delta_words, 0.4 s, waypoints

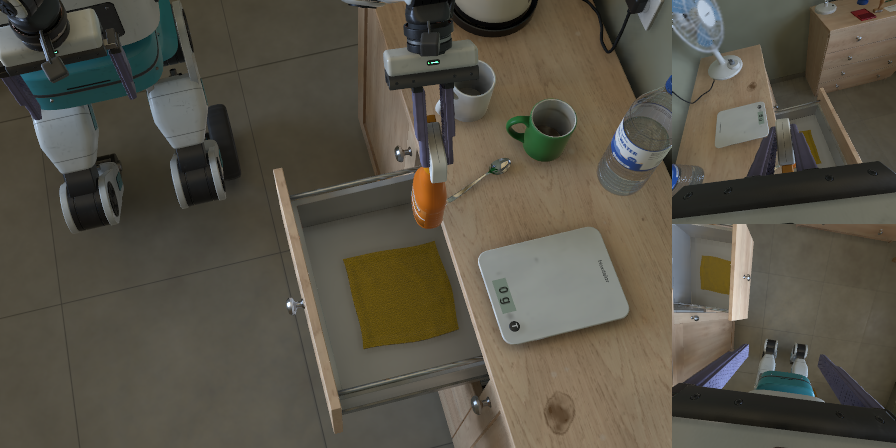R -391 1093 661, 0 100 0, -97 0 -24, 128. L 125 1174 603, 9 76 -65, -99 1 -13, 24. Camera 1882, -2 92 39, 100 2 0

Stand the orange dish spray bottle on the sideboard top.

R right 0 tipaway 0 L right 97 up 4 away 6 ccw 11 close 24
